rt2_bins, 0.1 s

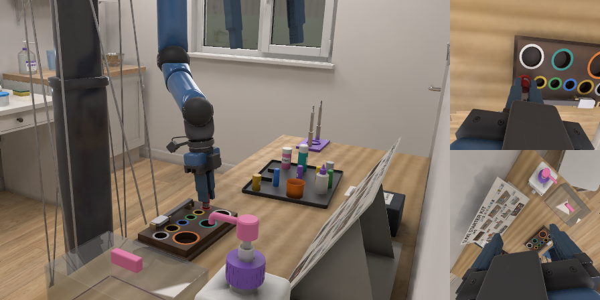R 731 -84 484, 15 3 -99, -36 -93 -8, 94. L 403 87 60, 15 3 -99, 19 -98 0, 16. Base. Camera 1193 -606 517, -69 66 -30, 68 73 4

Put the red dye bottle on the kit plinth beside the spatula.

0 128 128 128 128 128 128 0 128 128 128 128 128 128 170 128 128 128
